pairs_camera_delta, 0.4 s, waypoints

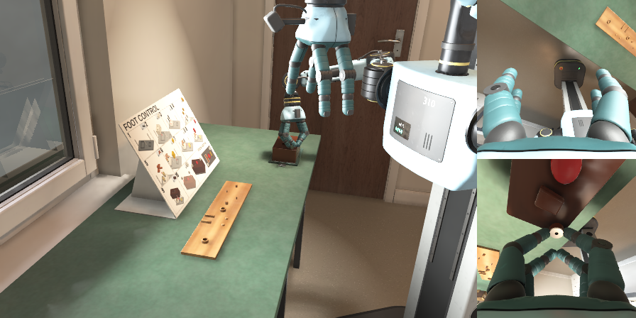R 201 -55 1504, 6 99 10, 96 -9 25, 17, tips 18 -16 131, 19 17 131, -19 7 128, -19 -7 128. L 124 -100 661, -2 92 39, -26 -38 89, 112, tips 19 66 131, 19 -66 131, -19 -66 131, -19 66 131. Base. Camera 617, 2 -92 -39

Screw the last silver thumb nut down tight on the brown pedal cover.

R: position x=-15 y=-1 z=+3 rotation rx=-0.9 ry=+53.1 rz=+22.4 grip=-15 thumb thumb_x=+0 thumb_y=+6 thumb_z=-2 index index_x=+0 index_y=-8 index_z=-3 middle middle_x=+0 middle_y=+1 middle_z=+0 ring ring_x=+0 ring_y=-1 ring_z=+0 | L: position x=+0 y=+0 z=+0 | base forward=+0 left=+0 turn_left=+0.0
